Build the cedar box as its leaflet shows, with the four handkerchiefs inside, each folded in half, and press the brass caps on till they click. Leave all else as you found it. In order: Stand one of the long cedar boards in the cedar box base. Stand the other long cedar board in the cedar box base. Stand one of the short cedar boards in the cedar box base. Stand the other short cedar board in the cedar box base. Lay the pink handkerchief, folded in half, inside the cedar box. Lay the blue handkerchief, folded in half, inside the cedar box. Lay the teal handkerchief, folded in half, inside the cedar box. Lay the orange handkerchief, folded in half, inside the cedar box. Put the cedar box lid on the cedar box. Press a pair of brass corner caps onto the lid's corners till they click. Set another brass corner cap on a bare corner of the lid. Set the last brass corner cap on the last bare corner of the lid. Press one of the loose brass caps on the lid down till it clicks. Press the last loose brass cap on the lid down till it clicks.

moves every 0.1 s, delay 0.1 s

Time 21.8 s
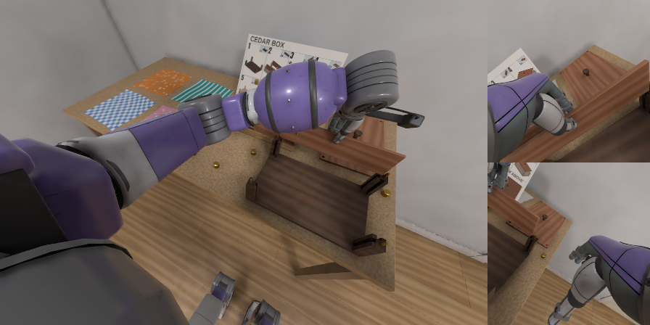C555 R611569261500600500547500588096t515488623i521606624m504606625r487607622e608524164 L566584330503600500445502416002t515463625i521445625m504446624r488446622e479559317 E529554

L500503500
L500502500
hold
Lm501506497r500503499
L500499500
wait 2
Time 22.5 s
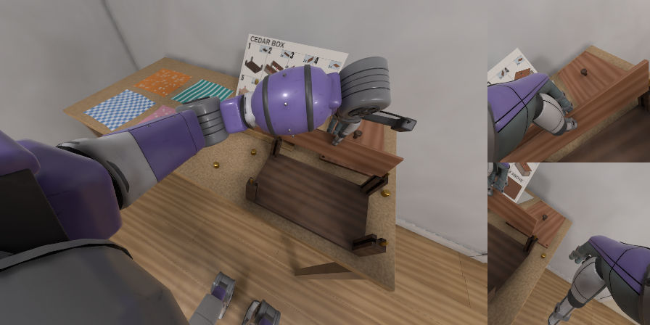C555 R611569261500600500547500588096t515488623i521606624m504606625r487607622e608524164 L566584330503600500444502417002t515463625i521445625m505446624r487446621e479559317 E529554

L500499500
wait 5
Lt500480493m500505498
hold
hold
hold
hold
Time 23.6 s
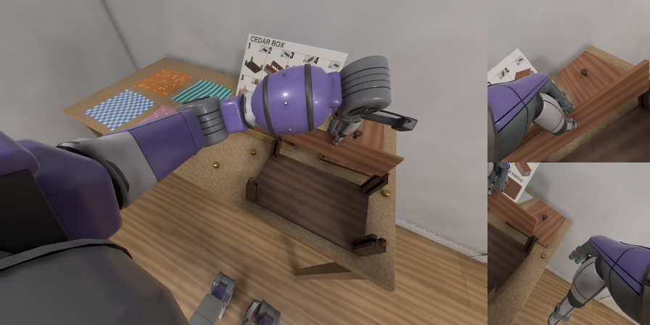C555 R611569261500600500547500588096t515488623i521606624m504606625r487607622e608524164 L566584330503600500444502417003t515463625i521446625m504446625r487446622e479559317 E529554

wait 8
Lt501480492r500504498
hold
hold
hold
hold
hold
Lt501473488i498518491m500506497
Lt501471487i498519491m500507497
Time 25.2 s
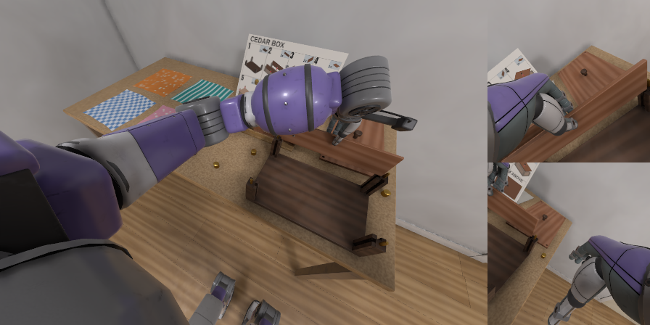C555 R611569261500600500547500588096t515488623i521606624m504606625r487607622e608524164 L566584330503600500444502417002t516463625i522446625m504446625r487447621e479559317 E529554

Lr501504498
Lt502469487i494515493
hold
Li497518492
Lt503471487i499520490r501503499
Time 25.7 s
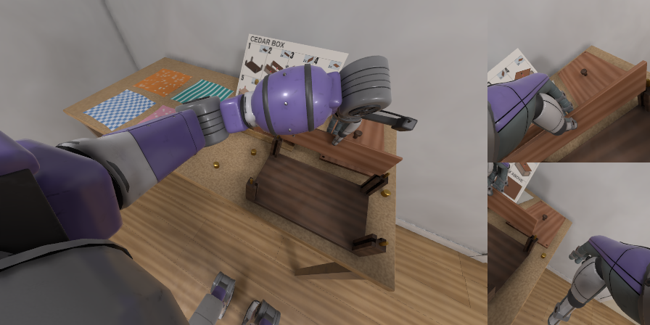C555 R611569261500600500547500588096t515488623i521606624m504606625r487607622e608524164 L566584330503600500444502417002t514463625i519445625m504446625r487448620e479559317 E529554

hold
hold
hold
Li496518492
hold
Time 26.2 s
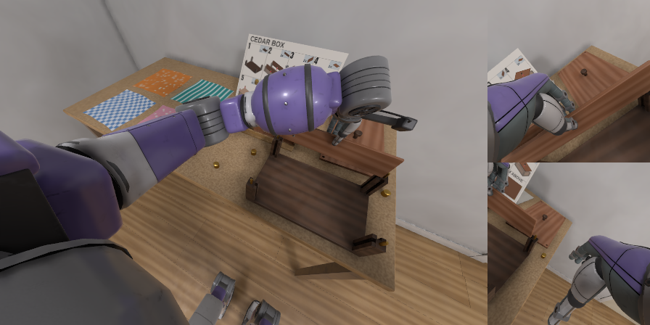C555 R611569261500600500547500588096t515488623i521606624m504606625r487607622e608524164 L566584330503600500444502417002t515464625i524447625m504446625r488447621e479559317 E529554

hold
Lt504470487i502521490
hold
hold
hold
